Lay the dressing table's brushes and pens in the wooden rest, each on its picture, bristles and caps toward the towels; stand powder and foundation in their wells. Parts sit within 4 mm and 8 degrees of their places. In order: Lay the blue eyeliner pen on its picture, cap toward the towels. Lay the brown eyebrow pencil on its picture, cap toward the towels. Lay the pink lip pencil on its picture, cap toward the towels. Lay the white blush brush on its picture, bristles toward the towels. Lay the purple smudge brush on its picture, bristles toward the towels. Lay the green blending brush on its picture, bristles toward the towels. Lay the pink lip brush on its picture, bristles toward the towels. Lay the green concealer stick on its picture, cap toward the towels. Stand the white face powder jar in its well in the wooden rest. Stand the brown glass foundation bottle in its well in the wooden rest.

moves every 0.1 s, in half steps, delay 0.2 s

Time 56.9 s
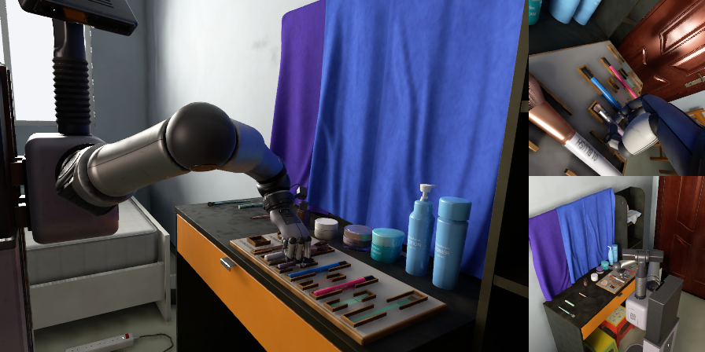C510 R516574413500600500548501412000t515531590i516547591m505537554r492535549e479508367

Rt500502499i500498499
Rt501500500i500499500
Rt500498500i500502500
Rt500497500i500503500
Rt500496500i500504499
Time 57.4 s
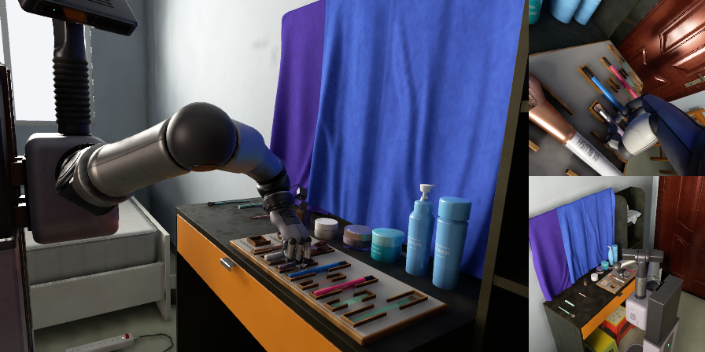C510 R516574413500600500548501412000t515530590i515547592m505537554r492535549e479508367

Rt500496500i499506500m500500502r500500502
Rm500500505r500499504
Rm500499506r500499505
Rt500499500m500499505r500500504
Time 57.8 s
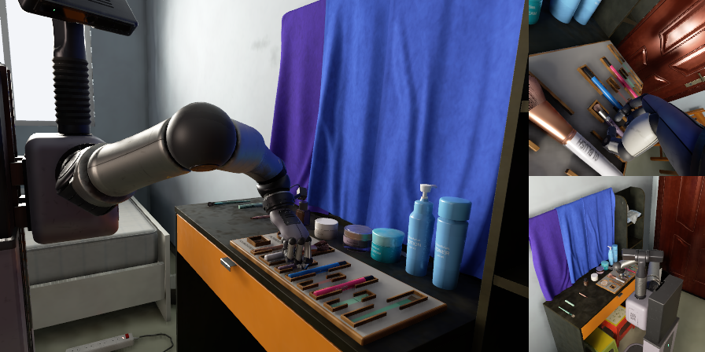C510 R516574413500600501548501412007t515526590i515553591m505537555r492535550e479508367

Rm500500504r500500503
R498494501
R498484501
R499474503499498498500
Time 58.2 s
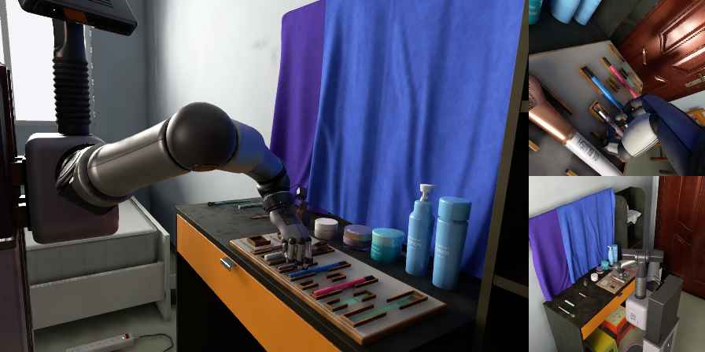C510 R516574413500600501548501412008t515525590i515555592m505536561r492534554e479508367

R497468508497494499500
R490466523498484501500
R482466548500468500500
R470470578500448500500
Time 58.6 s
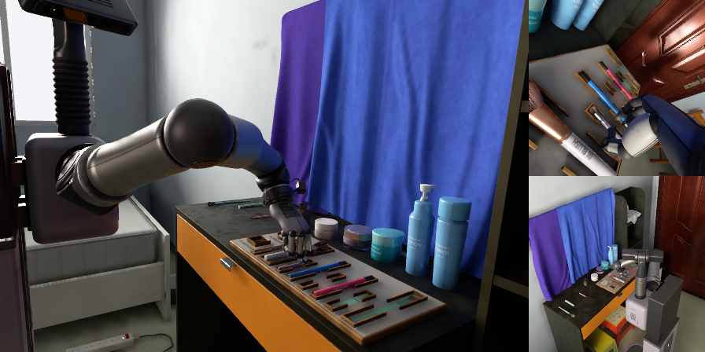C510 R516570414500600500550500413009t515525590i515555592m505537562r492534555e478507366

R460476609500426500500e509468540
R451484632500410500500e512468553
R446492646500398500500e514470561
R442496652500394500500e514472565
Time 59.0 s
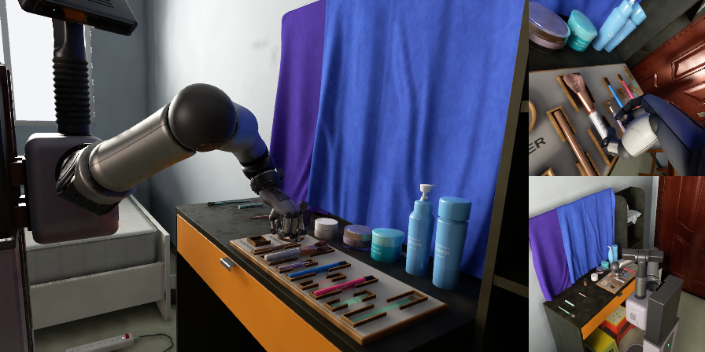C510 R512565425500600500571500430009t515525590i515555592m505537562r492534555e478502371

R441498655501392502500e515478567
R441500655501392502500e515484567
R441500655503392501500e514490570
R441498655503392501500e514496572
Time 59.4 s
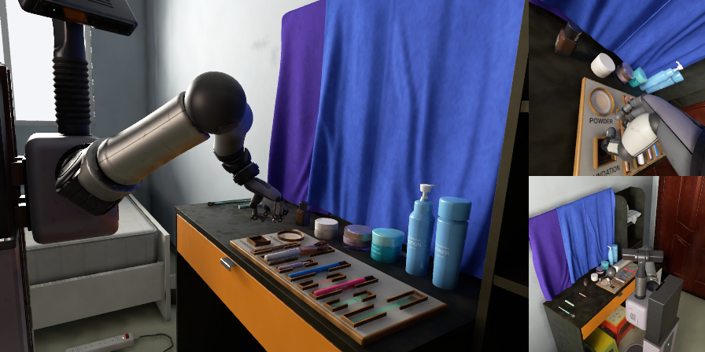C510 R501564454500600499600500493009t515525590i515555592m505537562r492534555e481497383

R441498655503392501500e515504573
R441498655502392499500e515512580
R442500657502392499500e515520586
R442498657503392501500e514530593
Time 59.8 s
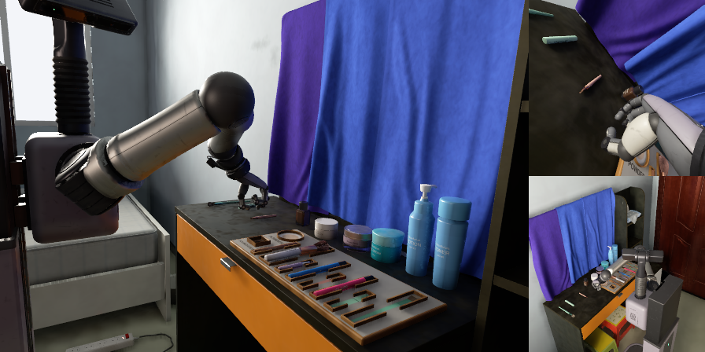C510 R491565481500600499583501555009t515525590i515555592m505537562r492534555e483495396

R443498656503392501500e513544602
R443500656503392501500e510566612
R445506655503392501500e504590625
R447512648503398501500e491606634
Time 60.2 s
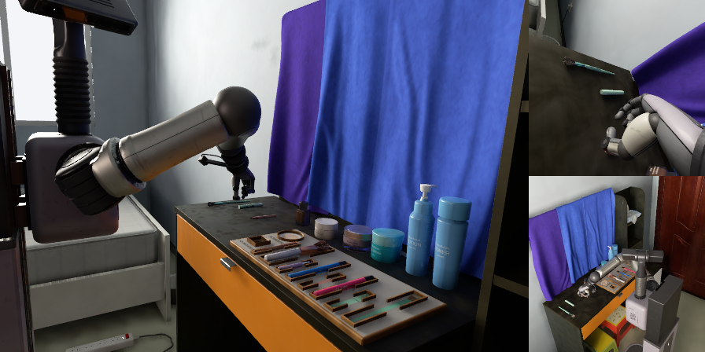C510 R481565508500600498532502595009t515525590i515555592m505537562r492534555e486500413

R453520635503406501500e470608635
R460526609503424501500e455594619
R470530578503446501500
R479526546503466501500
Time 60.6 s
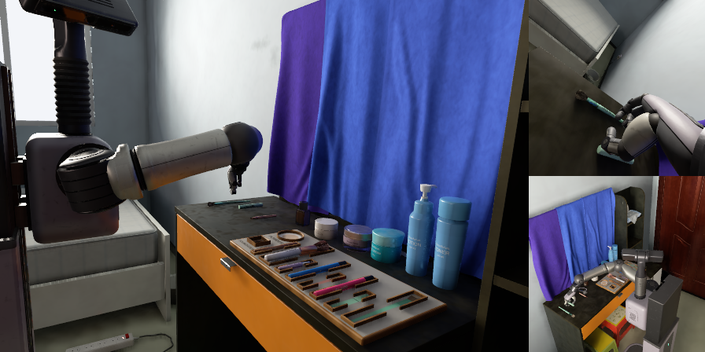C510 R472567534500600499472502596009t515525590i515555592m505537562r492534555e484516436

R489520521
R497512508502494499500
hold
R500502500
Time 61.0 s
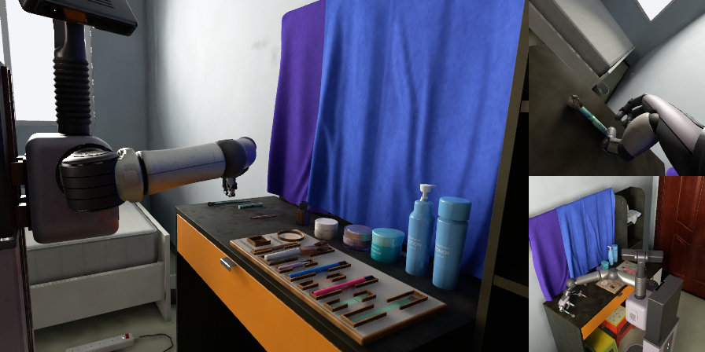C510 R469571542500600499454500589009t515525590i515555592m505537562r492534555e477526449

hold
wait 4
R499498498
hold
hold
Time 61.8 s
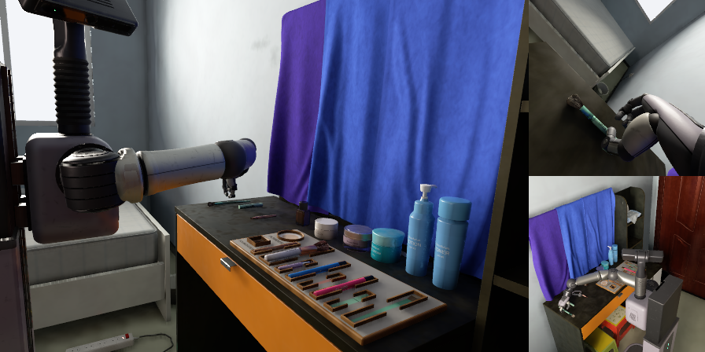C510 R469572542500600500454500589009t515525590i515555592m505537562r492534555e477527449

hold
R497510499
R497520499
R497528499
R499526498
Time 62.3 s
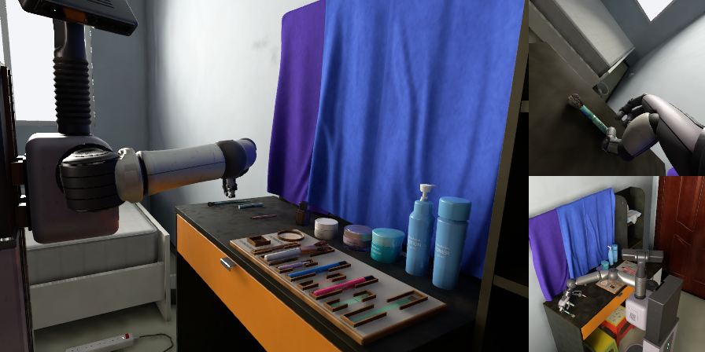C510 R469572542500600500454500589009t515525590i515555592m505537562r492534555e478527449

R497520499
R497514499
hold
hold
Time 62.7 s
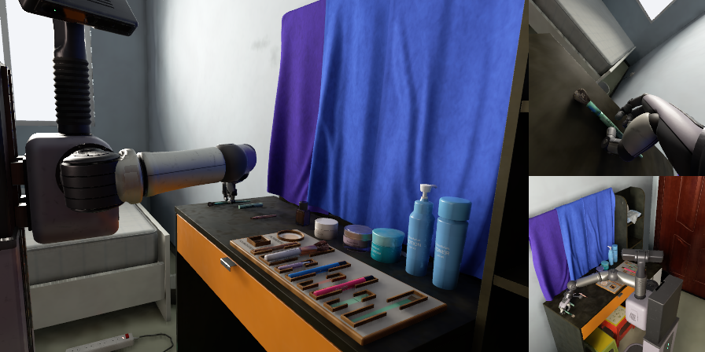C510 R469577542500600500454500589009t515525590i515555592m505537562r492534555e478529449

hold
R500500500
Rt500504500i501496500
Rt500505500
Ri500495500
Ri500496500
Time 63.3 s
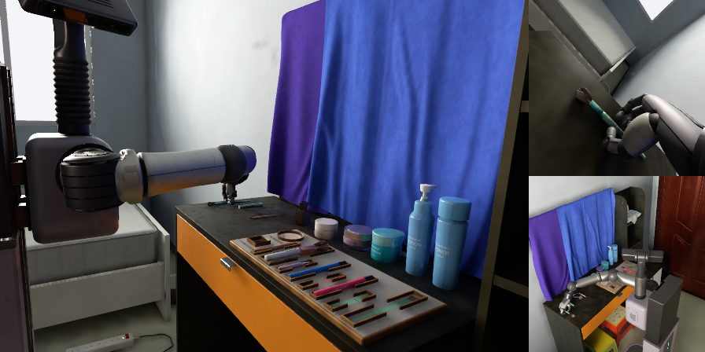C510 R469578542500600500454500589008t515525590i515554591m505537562r492534555e478529449

Ri500496500
Rt500502500i501496500
Rt500499500i500499500
Rt500501498i500498498m500500498r500500499
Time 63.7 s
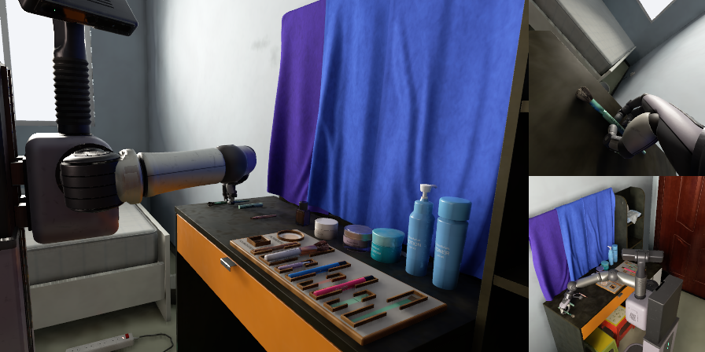C510 R469578542500600500454500589001t515529590i515549591m505537562r492534555e478529449

Rt500502498m500500497r500500497
R498486501t500504498i500497499
R497472499m500500497
R500456496500502500500r500500498
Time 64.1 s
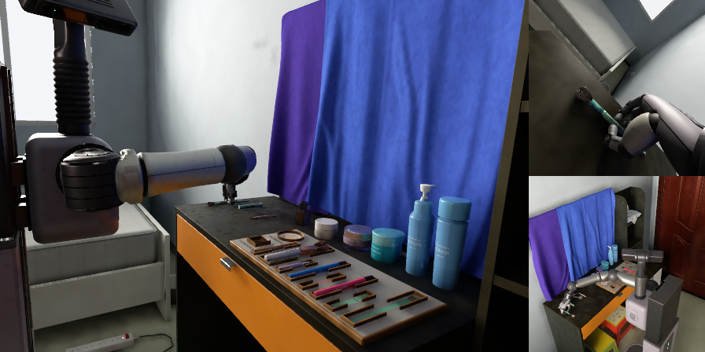C510 R469578542500600500454500589001t515529590i516547590m505537560r492534554e478529449

R504452488500506500500m500500497r500500498
R516450468500518500500i501497499r500500498e527466458
R527454443500532500500m500500498r500501498e543456426
R545460410500548500500m500500498e553440390
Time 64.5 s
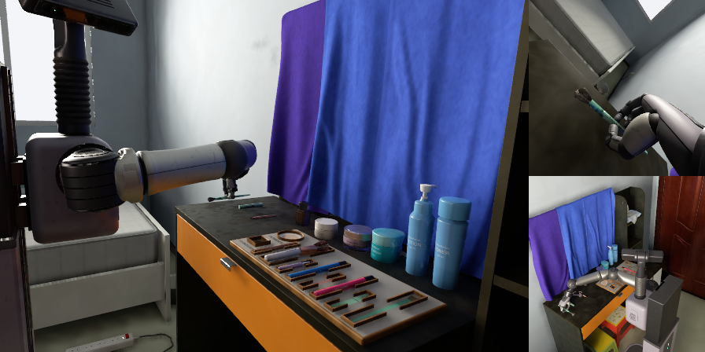C510 R469572541500600500455500589000t515530590i515547591m505537557r492534551e478526448

R557470384500562500500e548426366
R564482365500574500500e535422356
R567492355501580502500i500496498r500501499e518426354
R568498352501582502500e505438359
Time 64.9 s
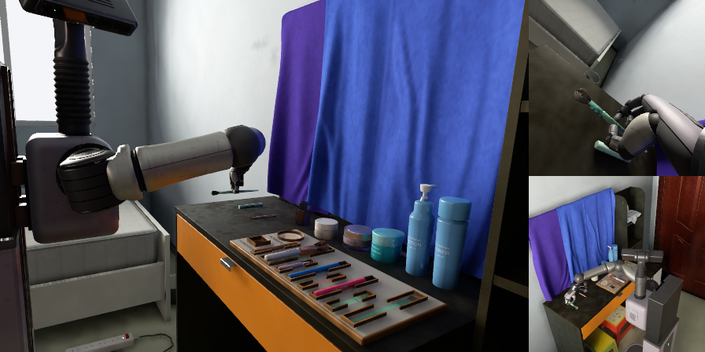C510 R475566530500600500474500597000t515530590i516547591m505537555r492535549e486516431

R571500354501582502500e494454370
R571500354498582501500e489470374
R571500354498582501500e484486380
R571498354498582501500e480498386
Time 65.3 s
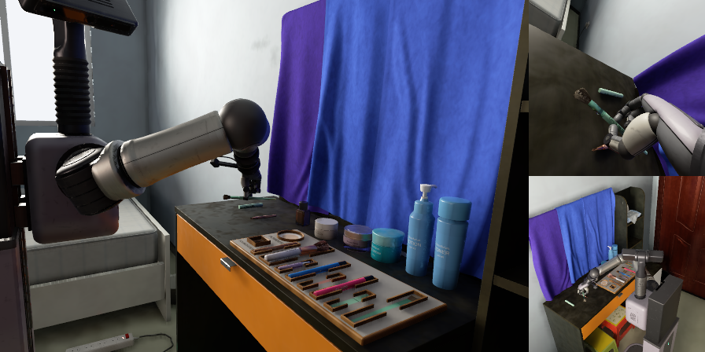C510 R489564502500600501528499596000t515530590i516547591m505537554r492536548e488504406

R573498353498582501500e476510391
R573500355498582501500e474518398
R573500355498582501500e473526405
R573500355497584499500e472532414
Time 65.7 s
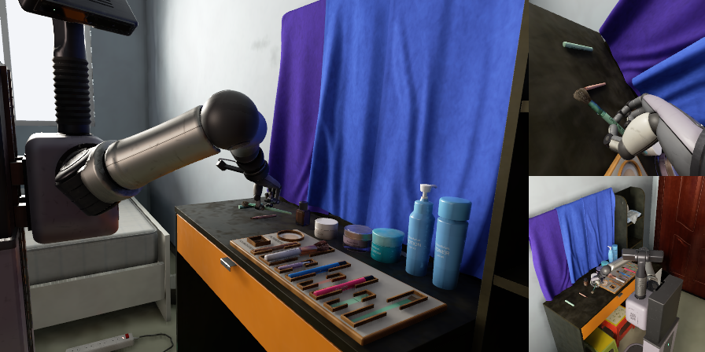C510 R502564476500600501570499571000t515530590i516547591m505537554r492536548e485503385

R575500352496584500500e472540421
R575500352496584500500
R576498351496584501500
R575498352498584501500
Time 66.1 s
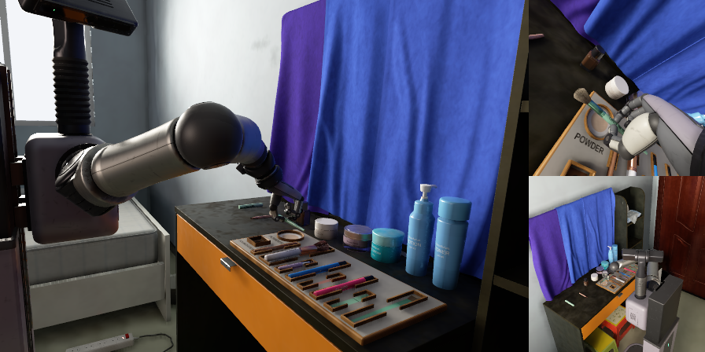C510 R515565450500600502596499529000t515530590i516547591m505537554r492536548e480509368

R574498350498582501500
R574500350496582501500t501504499
R576500350496584501500
R574504350496584501500
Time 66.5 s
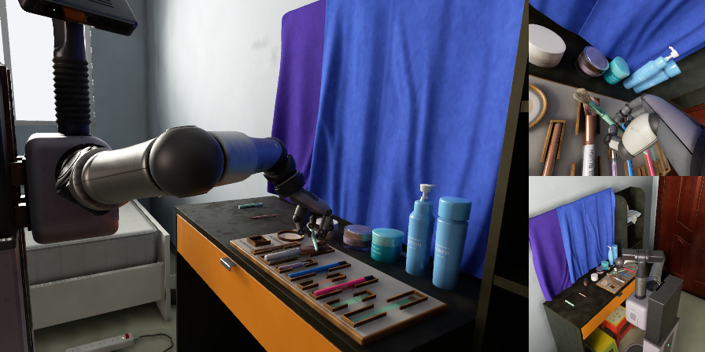C510 R528564424500600502598500479000t515530590i516547591m505537554r492536548e475517358

R573506353496582500500
R566514364496576500500
R560520381496566501500e515498516
R545524410498550501500
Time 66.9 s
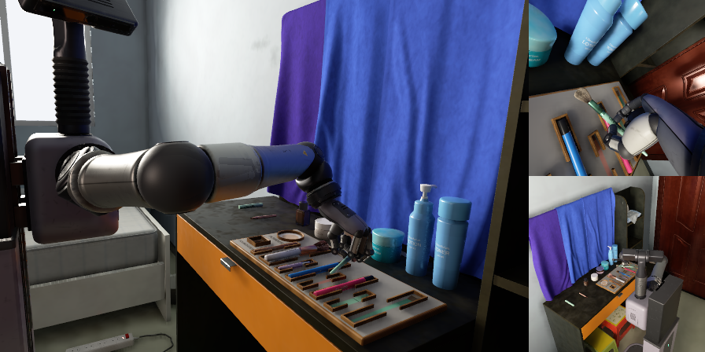C510 R541565398500600502576501435000t515530590i516547591m505537554r492536548e473520355

R531524439498534501500
R515518466497520499500
R506512487
R500508496
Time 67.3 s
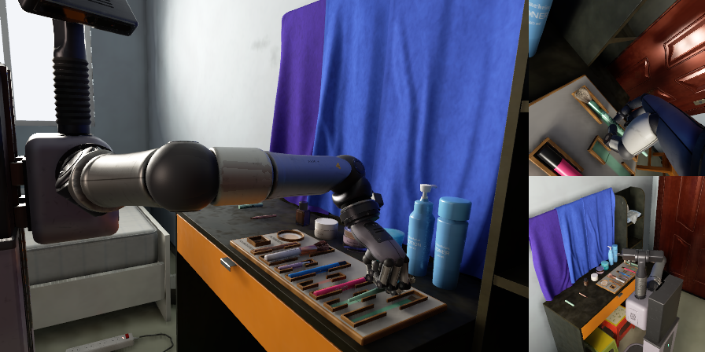C510 R550570381500600501550501414000t515530590i516547591m505537554r492536548e475520357

hold
hold
hold
hold
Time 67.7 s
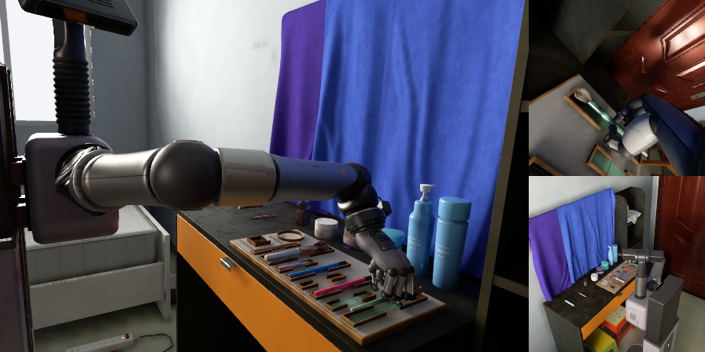C510 R551572379500600500547500412000t515530590i516547591m505537554r492536548e476520358

hold
R499496503
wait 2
R496502501500502500500
R496508501500504500500
R496514501
R498516501
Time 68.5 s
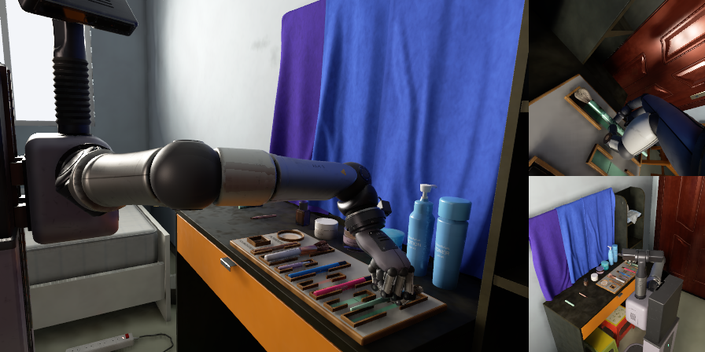C510 R551572379500600500546500411000t515530590i516547591m505537554r492536548e476520358

R498512501
hold
hold
hold
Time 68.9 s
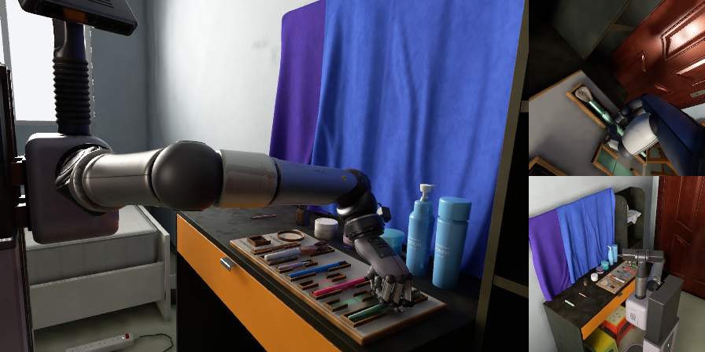C510 R551575379500600500545500411000t515530590i516547591m505537554r492536548e476520358

Rt501503499i501497499
Rt500501500i500499500
Rt500499500i500501500
Rt500498500i500502500
Rt500496500i500503499
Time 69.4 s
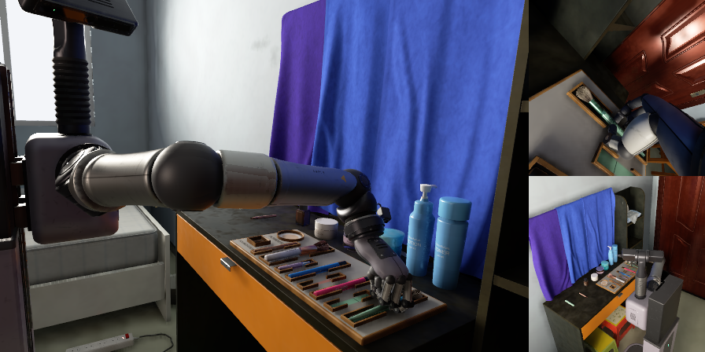C510 R551575379500600500545500411000t515530590i516547592m505537554r492536548e476520358

Rt500495500i499504499
Rt500494501i499505500m500500504r500499503
Rt499495501m500500505r500499504
R498498501t499496500m500500505r500499505
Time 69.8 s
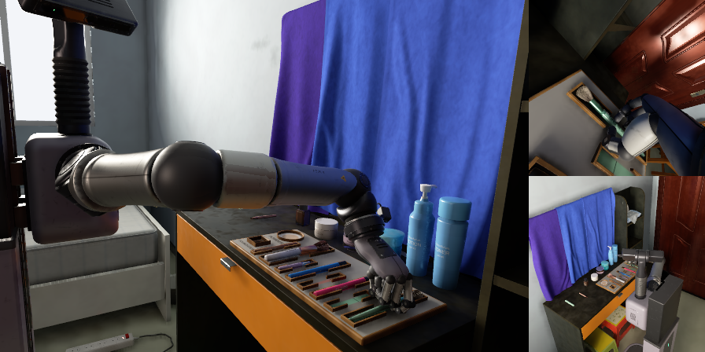C510 R551575379500600500545500411006t515526590i515551591m505537554r492536548e476520358

R498490501m500500504r500499504
R499478503m500500503
R498468505500498500500t500501500r500500502
R494462513500492500500t500503500r500500501
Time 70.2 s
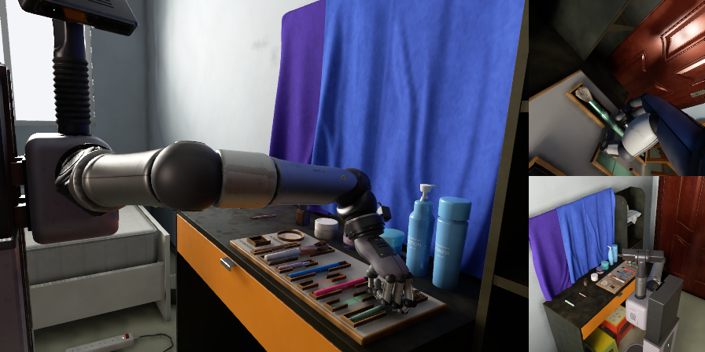C510 R551574379500600500545500411011t514522590i515554591m505537561r492534554e476520358

R485462534500476500500m500500501
R475464559500458500500
R462470591500436500500
R451478619500416500500
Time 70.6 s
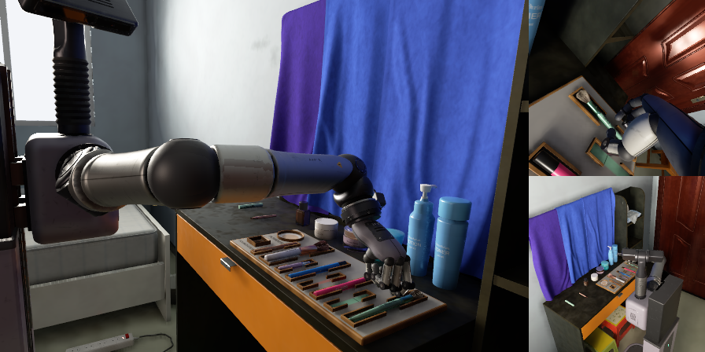C510 R550569381500600500550500413009t514524590i515554591m505537562r492534555e475519357

R443488639500402500500
R440494647500396500500
R437498650500392500500e503504503
R438498652500392500500
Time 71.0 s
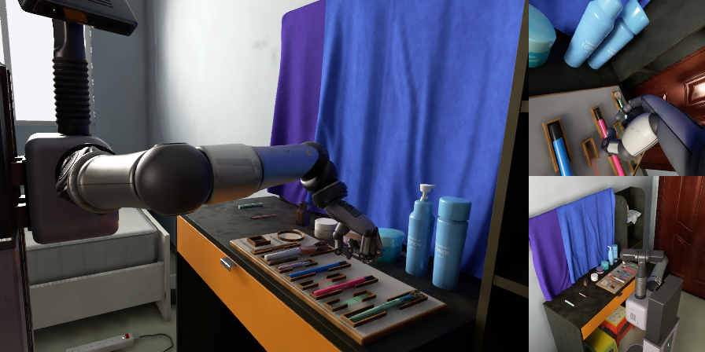C510 R541565403500600500587500452009t514524590i515554591m505537562r492534555e473520355

R438500652501390502500
R438500654503390501500
R436498654503390501500
R436498653503390501500
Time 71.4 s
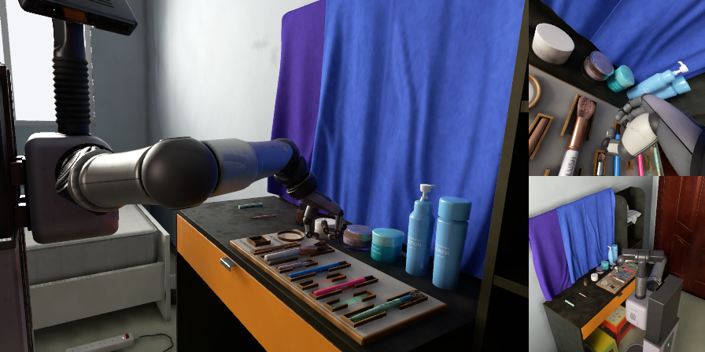C510 R530564429500600499599500515009t514524590i515554591m505537562r492534555e474519356

R438498652503390501500
R438500654503392501500e544470588
R438500654503392501500e547482602
R439500656503392501500e550502616
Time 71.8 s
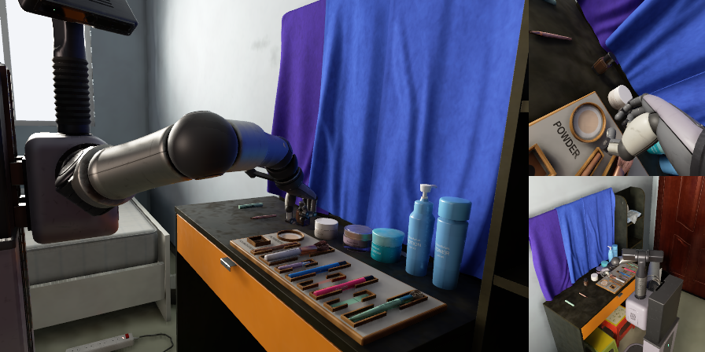C510 R519564455500600499568501573009t514524590i515554591m505537562r492534555e479511366

R441504655503392501500e549518629
R440510653503392501500e545538641
R442518642503400501500e535552645
R449524624503412501500
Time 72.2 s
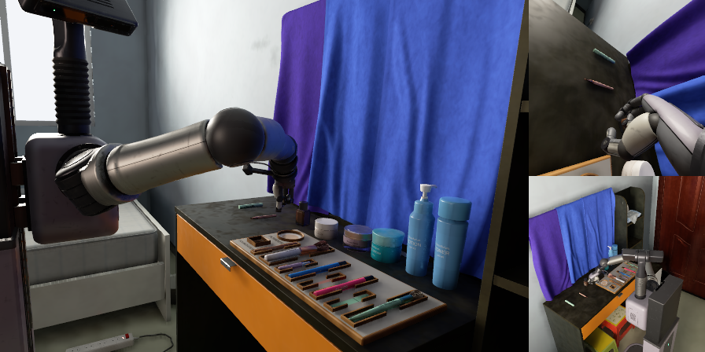C510 R509565482500600499509501600009t514524590i515554591m505537562r492534555e488509386

R458526593503434501500
R470526563503456501500
R483522534502476499500
R493516515
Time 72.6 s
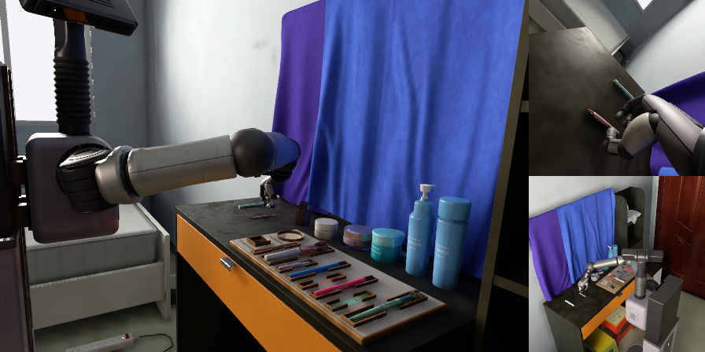C510 R501569502500600499460501592009t514524590i515554591m505537562r492534555e493518410

hold
R498504501
hold
R497500499500500500500
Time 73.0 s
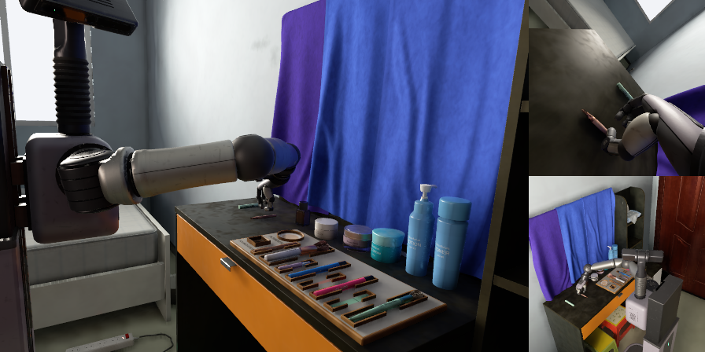C510 R500572505500600500453500588009t514524590i515554591m505537562r492534555e492521415

hold
hold
R497508499500498500500
R497518499500496500500
R497526499
